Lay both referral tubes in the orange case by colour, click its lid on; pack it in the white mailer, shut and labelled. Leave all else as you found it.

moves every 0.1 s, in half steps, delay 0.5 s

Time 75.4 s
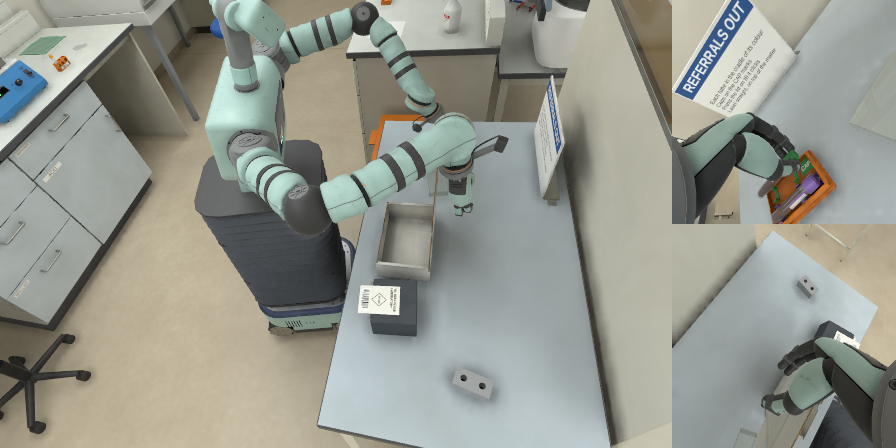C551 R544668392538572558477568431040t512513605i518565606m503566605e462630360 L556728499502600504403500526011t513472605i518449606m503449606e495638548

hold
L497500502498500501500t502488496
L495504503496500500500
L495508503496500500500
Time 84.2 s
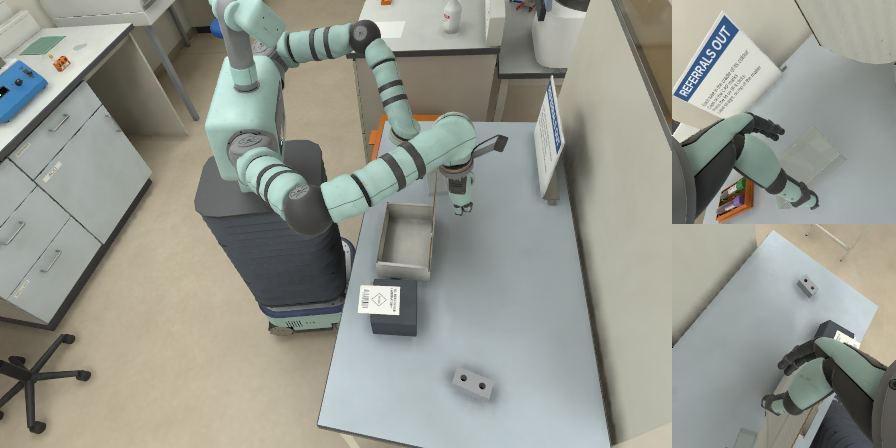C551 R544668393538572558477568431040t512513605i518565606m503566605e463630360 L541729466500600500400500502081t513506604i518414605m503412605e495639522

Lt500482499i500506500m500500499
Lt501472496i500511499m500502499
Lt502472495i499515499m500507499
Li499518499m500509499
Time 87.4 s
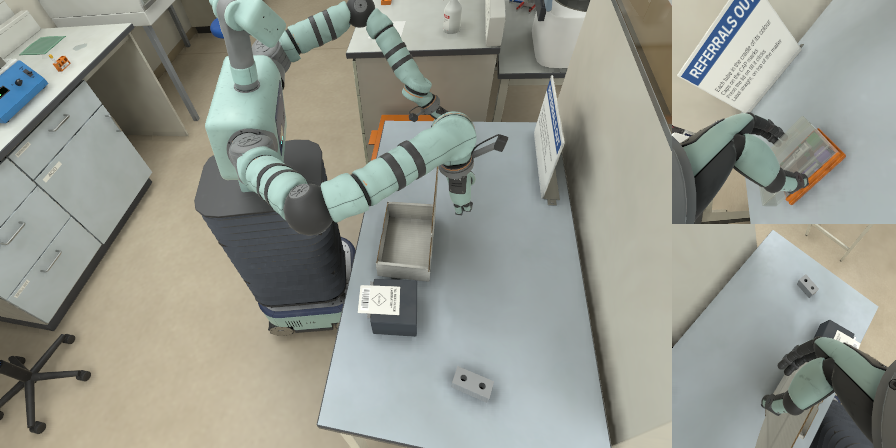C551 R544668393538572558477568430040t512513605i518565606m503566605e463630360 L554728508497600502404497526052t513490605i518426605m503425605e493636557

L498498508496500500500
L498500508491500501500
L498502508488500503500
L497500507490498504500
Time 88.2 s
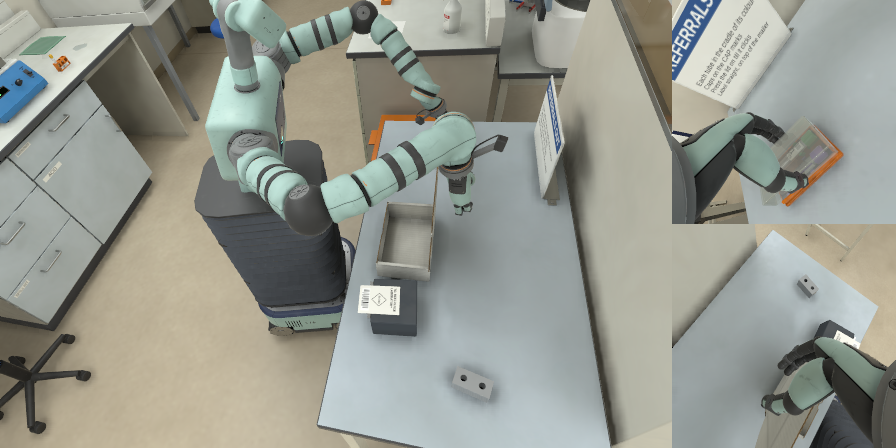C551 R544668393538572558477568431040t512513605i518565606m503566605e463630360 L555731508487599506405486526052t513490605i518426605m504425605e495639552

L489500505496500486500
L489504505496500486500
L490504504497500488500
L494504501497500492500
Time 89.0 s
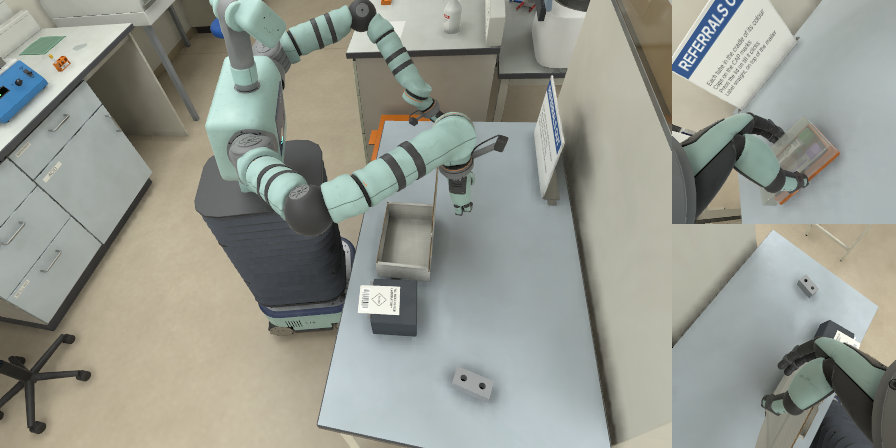C551 R544668393538572558477568431040t512513605i518565606m503566605e463630360 L553732509498600501404497526052t513490605i518426605m504425605e494639557

L497518502
L497520502t502470493i499520498m501510499
hold
hold
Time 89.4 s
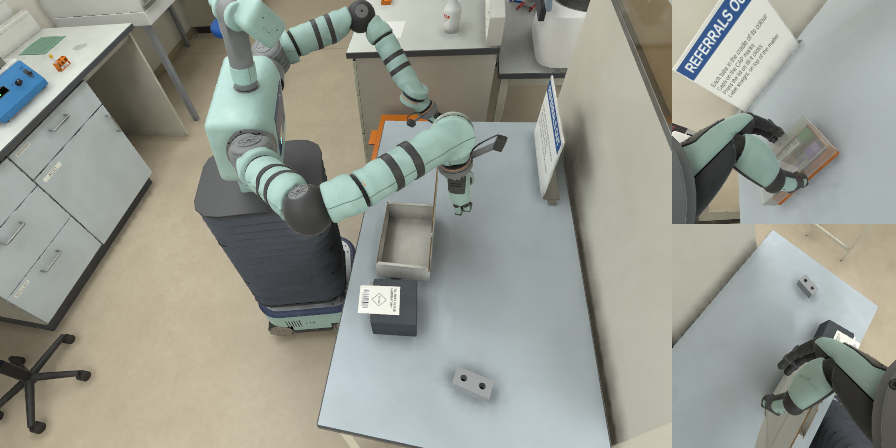C551 R543668393538572558477568431040t512513605i518565606m503566605e463630360 L553733509501600500403501526052t513490604i518426605m504425605e494641559

hold
L498494504
L496470500e497470495
L488440491502498499500
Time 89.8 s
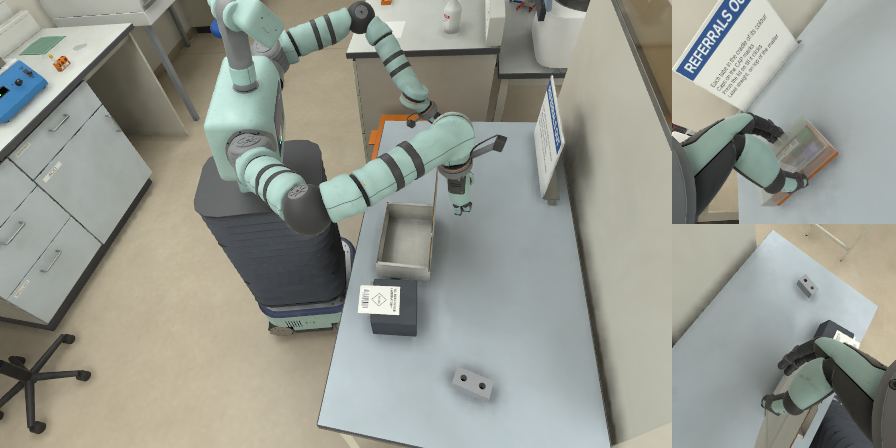C551 R543668393538572558477568431040t512513605i518565606m503566605e463630360 L553734509501600500403501526052t512490604i517426605m503425605e494642559

L473418479502496499500
L458410467504494500500
L449412459506492501500
L443418458503488501500
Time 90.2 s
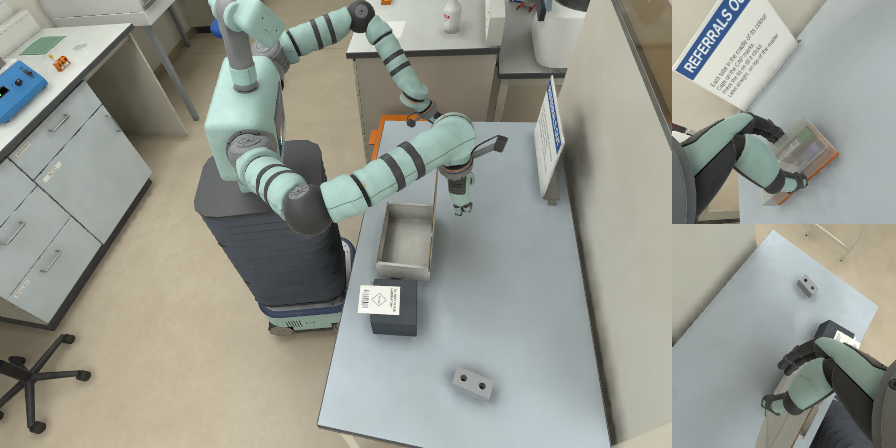C551 R544669393538572558477568431040t512513605i518565606m503566605e463630360 L553733509500600501403500526052t512490604i517426605m504425605e494641559

L439422455500488500500
L439428455498490501500
L440434457497492502500
L450446465497494502500
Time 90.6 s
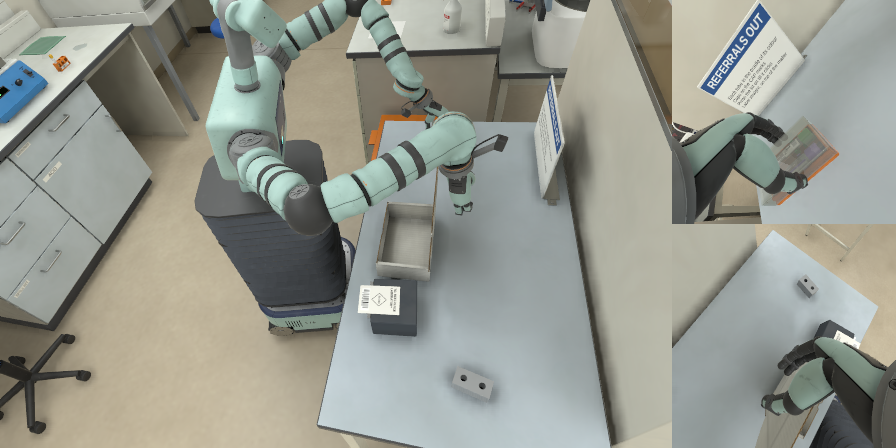C551 R544668393538572558477568431040t512513605i518565606m503566605e462630360 L547716504501600502403500522052t512490604i518426605m504425605e491628558

L465462477498496501500
L481478488498498501500
hold
hold
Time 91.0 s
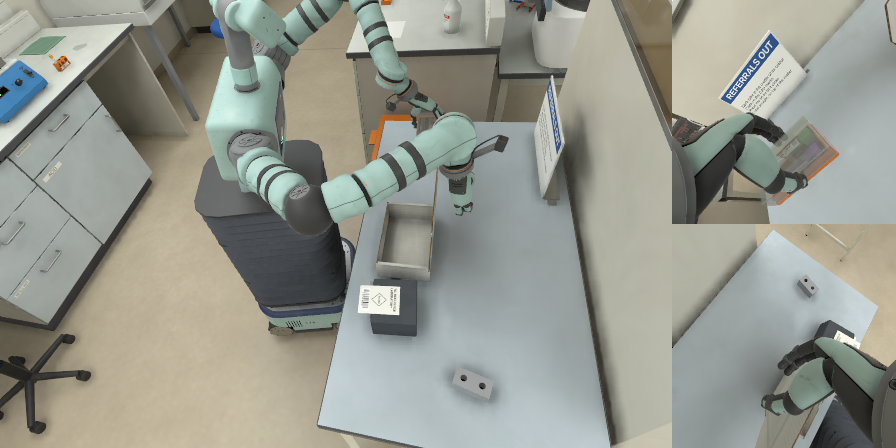C551 R544668393538572558477568431040t512513605i518565606m503566605e463630360 L534700494501600502401501514052t512490604i518426605m504425605e486614553

hold
hold
B499498499
B496491492
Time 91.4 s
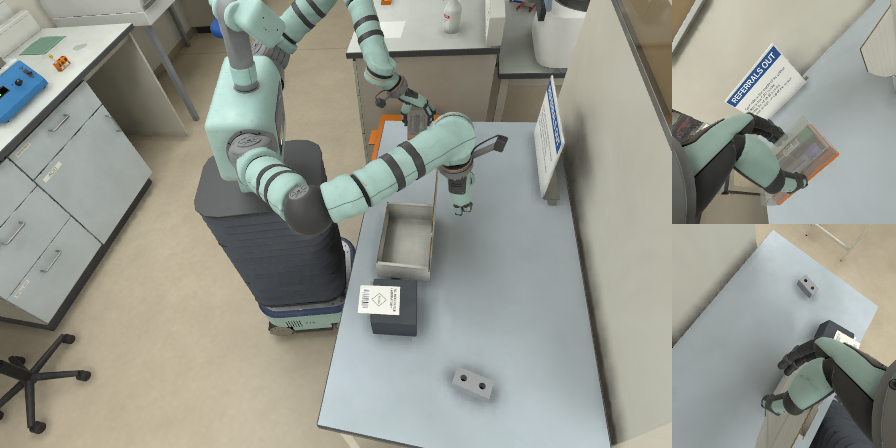C551 R544668392538572558477568431040t512513605i518565606m503566605e463630360 L528693489500600500401500512052t512490604i518426605m504425605e483608550

B490478482
B484465471
B479456463
B475451458
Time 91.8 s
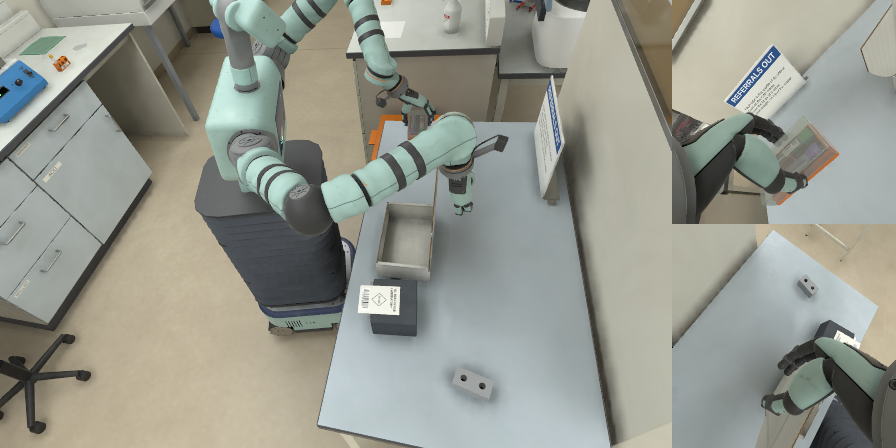C551 R544668393538572558477568431040t512513605i518565606m503566605e463630360 L528693489500600500401500512052t512490604i518426605m504425605e483608551

B474448456
B476451458
B479458464
B484467472
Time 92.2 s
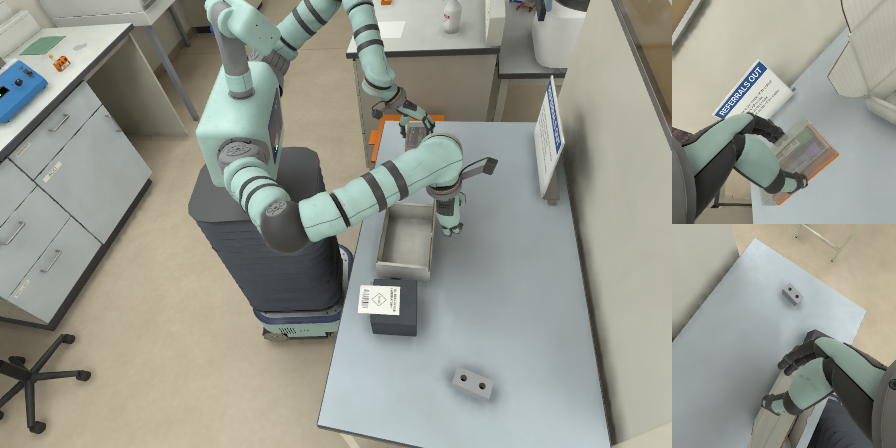C551 R533668374542573555472567432040t512513605i518565606m503566605e452630348 L524694471500600500402500518052t512490604i518426605m504425605e483608537

B490479482
B497492493
hold
hold
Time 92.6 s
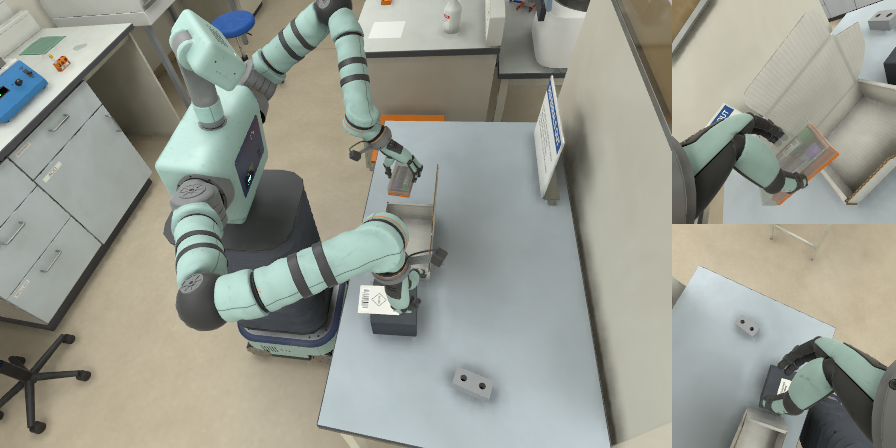C551 R506668333549572550464569437040t512513605i518565606m503566605e423630321 L509693431500600501405500531052t512490604i518426605m504425605e478608505

hold
hold
hold
hold
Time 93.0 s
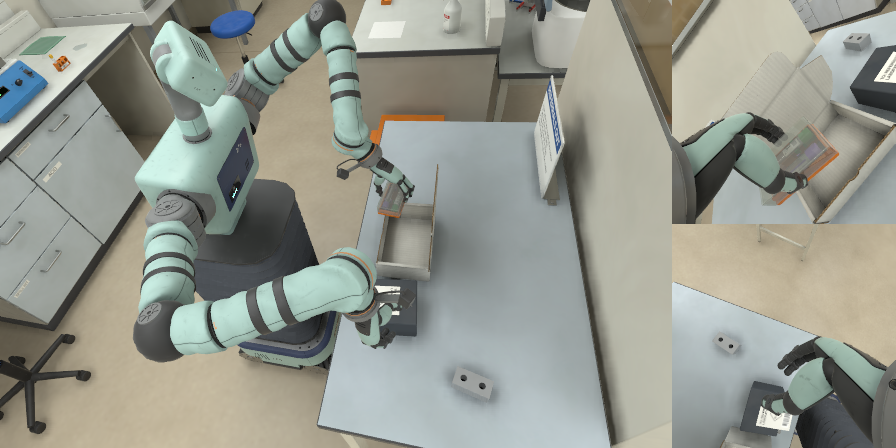C551 R496668322551572547461568438040t512513605i518565606m503566605e410630310 L504693419500600501406500535052t512490604i518426605m504425605e475608491

hold
hold
hold
hold
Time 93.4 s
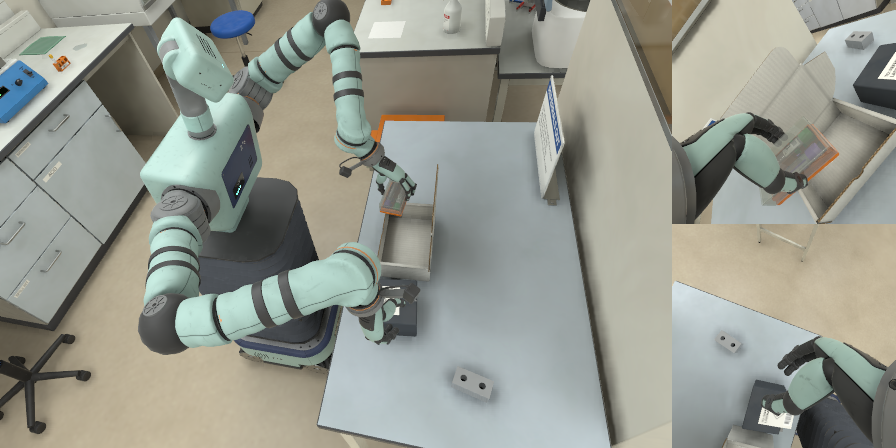C551 R497668323551572547461568438040t512513605i518565606m503566605e410630310 L504693420500600500406500535052t512490604i518426605m504425605e475608490

Lt504470493m500510499
hold
hold
hold
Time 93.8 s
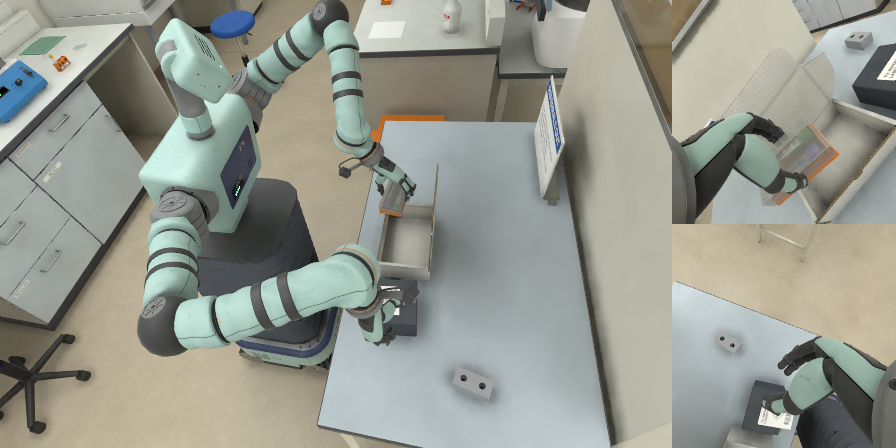C551 R497668323551572547461568438040t512513605i518565606m503566605e410630310 L504693420500600500406500535052t512490604i518426605m504425605e475608490

L504510495500498500500
L508526486500494500500
L514542477500490500500
L518552472499490498500
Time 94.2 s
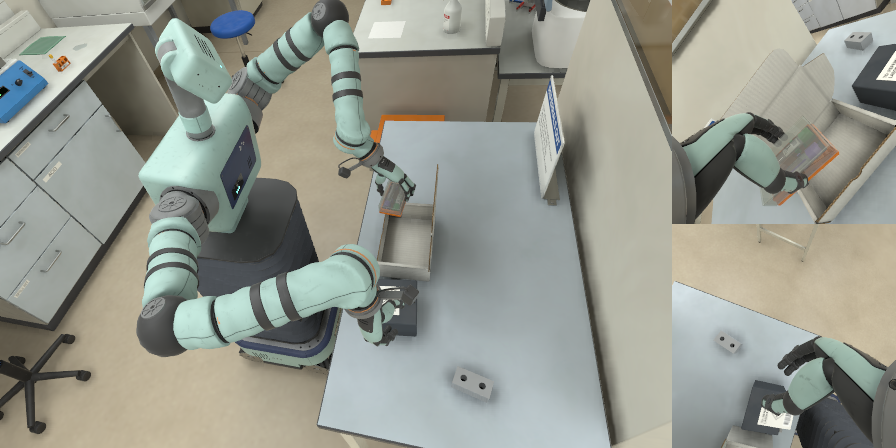C551 R497668322551572547461568438040t512513605i518565606m503566605e410630310 L504693420500600500406500535052t513490604i517426605m503425605e475608490

L520556471499490498500
L518552472500488500500
L512540481500490500500
L509526488499494498500t501470493
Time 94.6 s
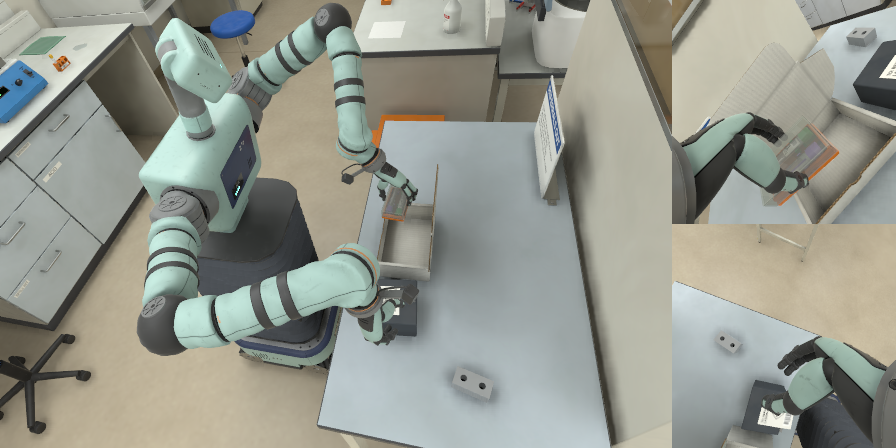C551 R497668323551572547461568438040t512513605i518565606m503566605e410630310 L506698417500600501405500532052t513490604i517426605m503425605e477610487

L503512493
hold
hold
hold
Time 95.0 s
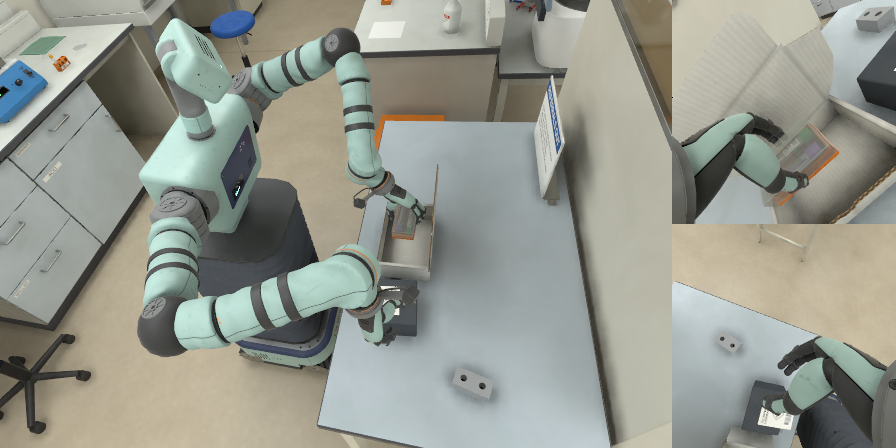C551 R497668322551572547461568438040t512513605i518565606m503566605e410630310 L510710411500600501403499524052t513490604i517426605m503425605e480620477

L498512501498498501500
L498532501
L498550501
L498560501
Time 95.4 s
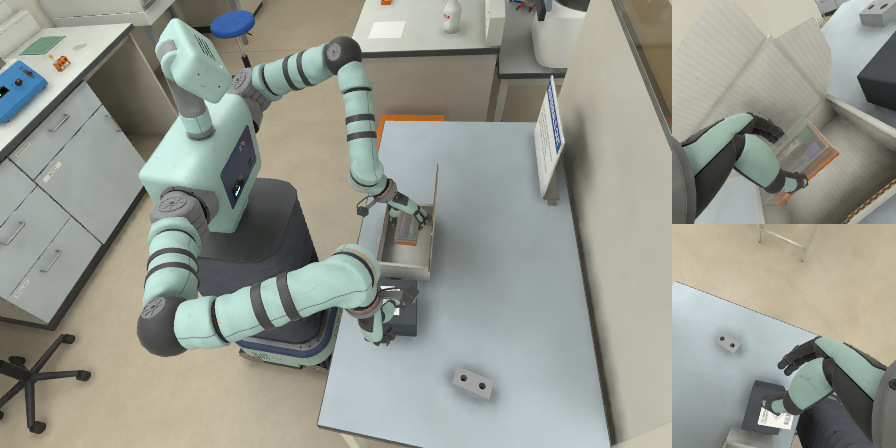C551 R497668322551572547461568438040t512513605i518565606m503566605e410630310 L511713409500600501403500522052t512490604i517426605m503425605e481624473

L498554501
L498542501
L497530502
L497518502
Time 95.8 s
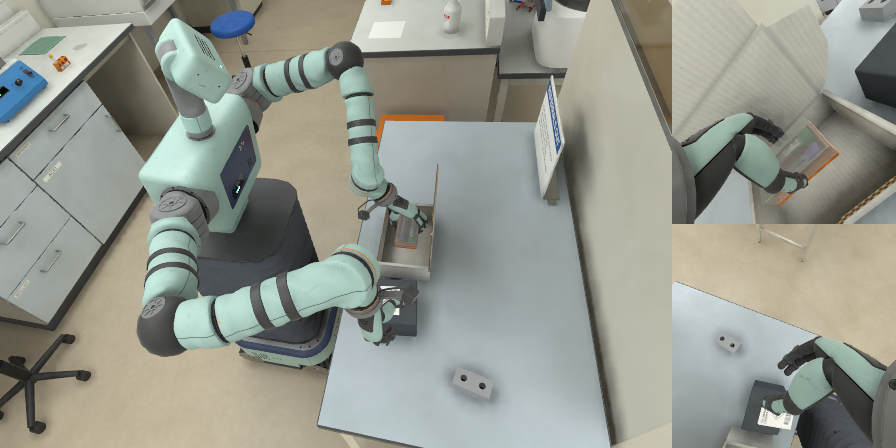C551 R497668322551572547461568438040t512513605i518565606m503566605e410630310 L511718409500600500402500521052t512490604i517426605m503425605e482626473

L498508504
hold
hold
Lt501477496i500515499m500508499
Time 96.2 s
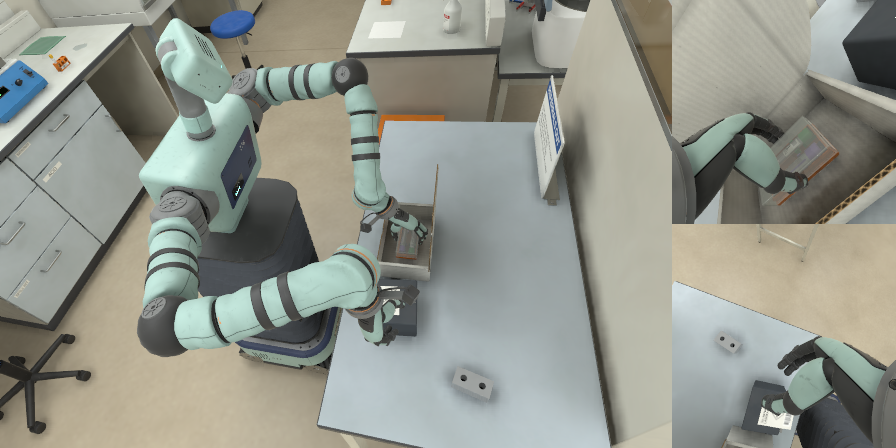C551 R497668322551572547461568438040t512513605i518565606m503566605e410630310 L511730408500600500402500521052t512490604i517426605m503425605e483636470

Lt500492499i500505500m500503500
Lt500501500i500499500m500499500
Lt500501500i500499500m500499500
Lt500501500i500498500m500498500
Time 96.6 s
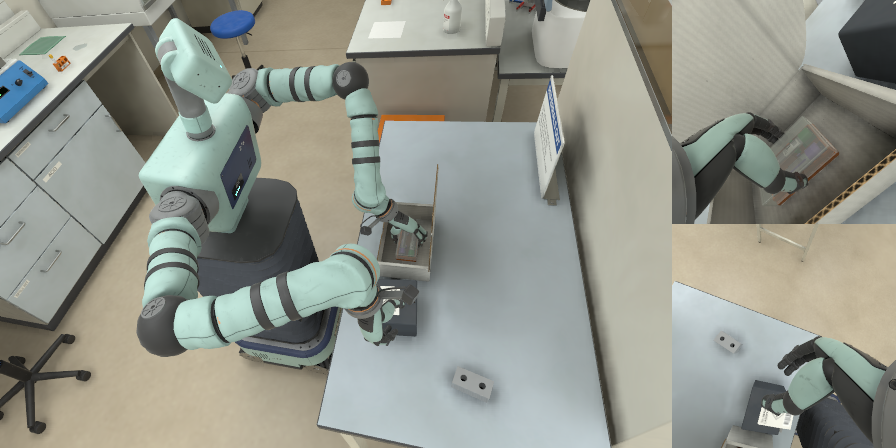C551 R497668322551572547461568438040t512513605i518565606m503566605e410630310 L511732409500600500402500521052t512490604i517426605m503425605e483638469

Lt500502500i500498500m500497500
Lt500506500i500494500m500494500
Lt500509500m500495500
Lt500506500i500498500m500498500
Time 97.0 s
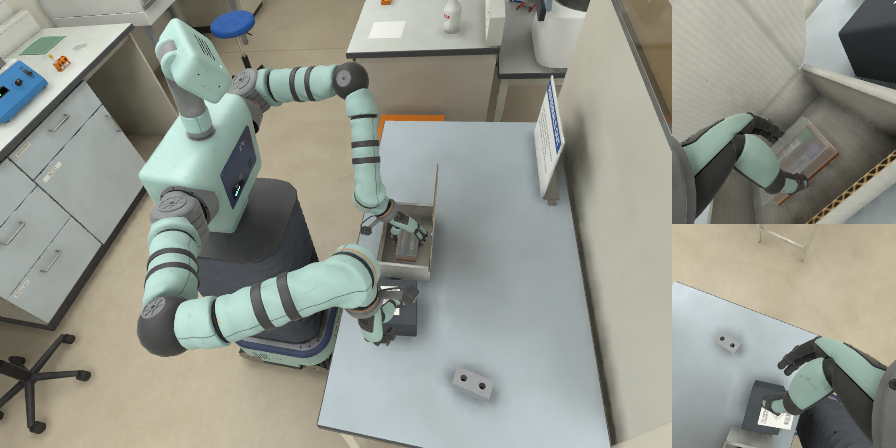C551 R497668322551572547461568438040t512513605i518565606m503566605e410630310 L511732409500600500402500521055t512492604i518424605m503424605e483638469

Lt500502500i500502500m500502500
Li500504500m500504500
hold
L498494501
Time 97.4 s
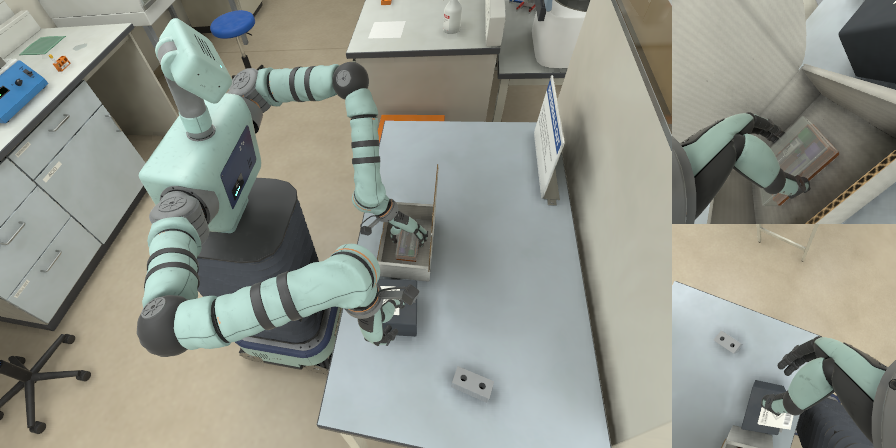C551 R497668322551572547461568438040t512513605i518565606m503566605e410630310 L511732409500600500402500521063t512496604i518420605m503419605e483638469

L498490501m500501500
L499484503
L498472504
L498458504
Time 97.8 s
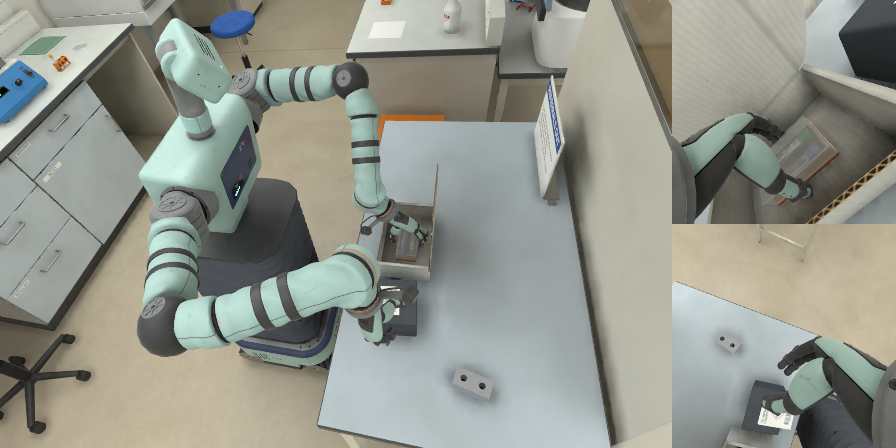C551 R497668322551572547461568438040t512513605i518565606m503566605e410630310 L511732409500600500402500521066t512500604i518422605m503421605e483638469

L499442503
L497434502
L499440503
L499454503
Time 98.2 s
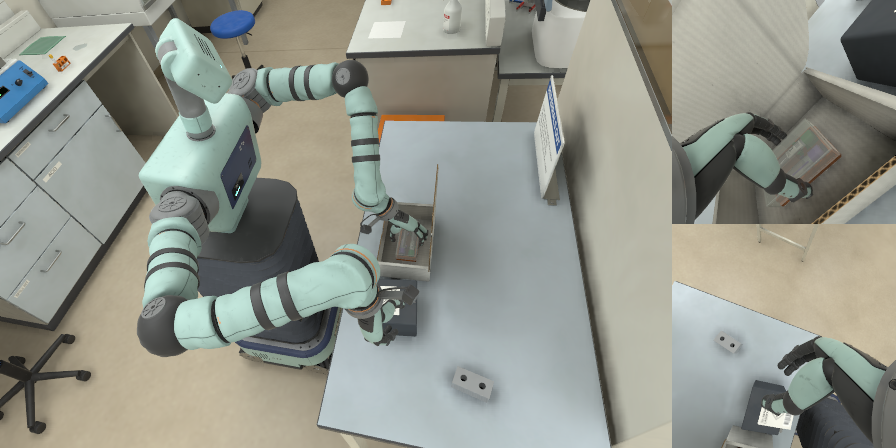C551 R497668322551572547461568438040t512513605i518565606m503566605e410630310 L511729409500600500402500522065t512499604i518422605m503422605e483635470

L498474501
hold
hold
hold
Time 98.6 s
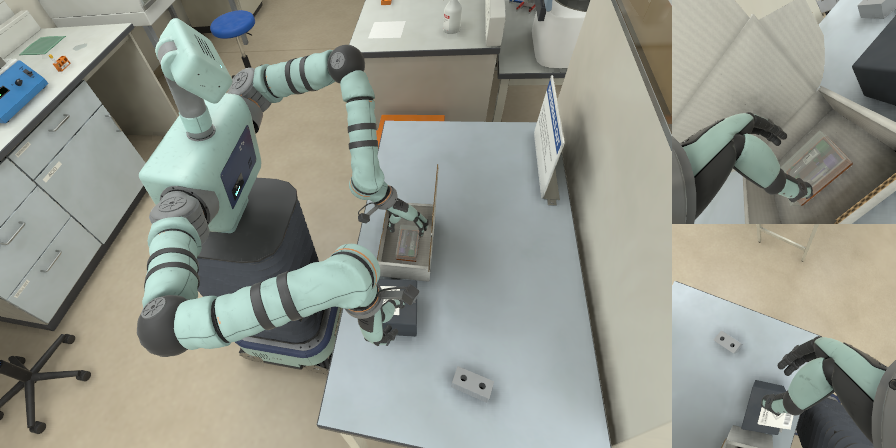C551 R497668322551572547461568438040t512513605i518565606m503566605e410630310 L511717409500600500402500521065t512499604i518422605m503422605e481626473

R510514501506494499500 L493482523493498504500t501494500i500506500m500505500
R522532501512488497500 L485466544486498511500t501488500i500511500m500511500
R525542503519486493500 L481452564480496517500t500491500i500507500m500508500
R525544506526488489500 L479444576476494522500t500492500i500505500m500502500
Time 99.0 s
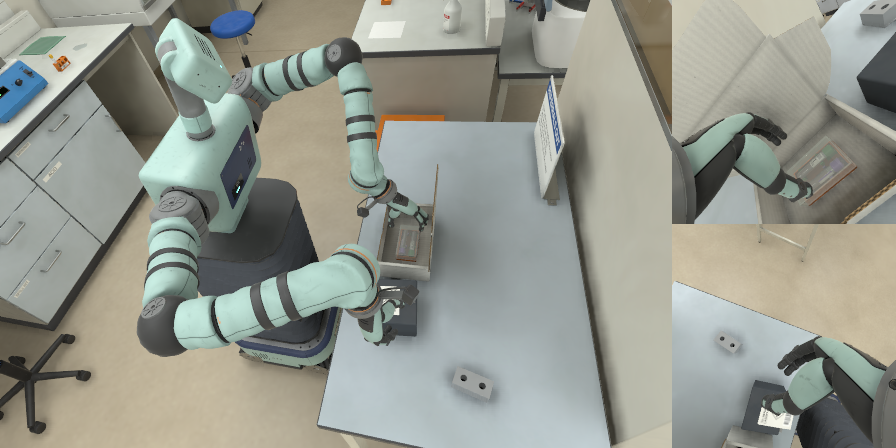C551 R497668322551572547461568438040t512513605i518565606m503566605e410630310 L511714409500600500402500521065t512499604i518422605m503422605e481624473

R519540507530492484500 L480446578475490525500t500499500m500502500
R512532509532496480500 L481450575478486525500t500498500i500502500
R505526509532502480500 L484456569481482526500t501488498i500509499m500506499
R501520509531506481500 L488462564482480528500t500499500i500502500m500502500
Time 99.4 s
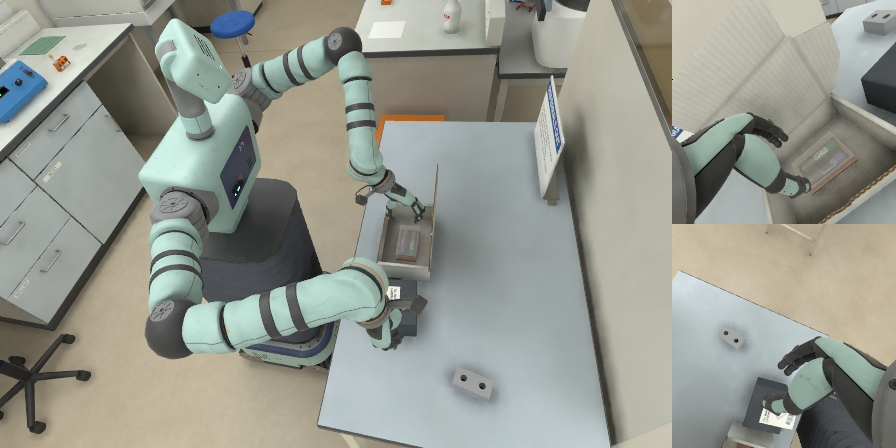C551 R500673322549568555465573441040t512513605i518565606m503566605e412632310 L509709414494600493402496520051t513493604i518429605m503428605e482622481

R499516510530510479500 L491468557485478528500t500494500i500505500m500503500
R497514511530514479500 L495470553487478529500t499504501i500498501m500500501
R495512510528516480500 L497474549489476528500i500498500m500501500
R495512510526516481500 L498478546490474525500
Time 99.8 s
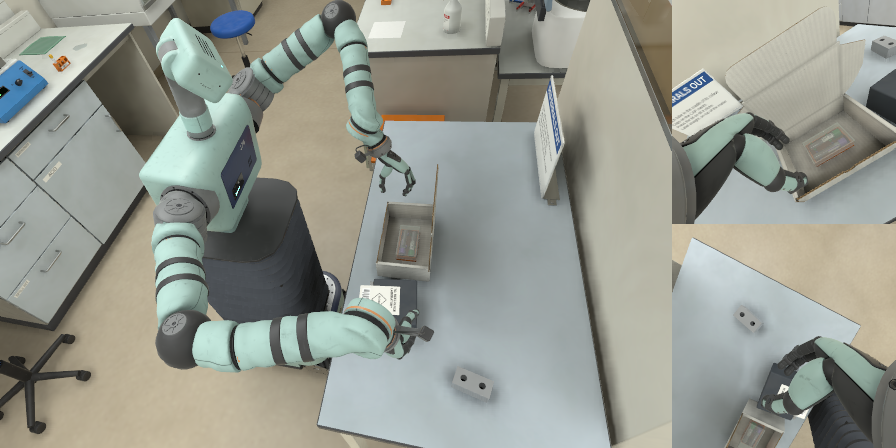C551 R505682324552547571478588458040t512513605i518565606m503566605e412640308 L505698430479594474403482514044t513489604i518432605m503431605e479617507

R495510510526520481500 L497480542492474526500t500502500
R493508511524522483500 L498484539494474525500
R493508511523524484500 L500486535496474524500
R493508511521526485500 L501488532496472524500
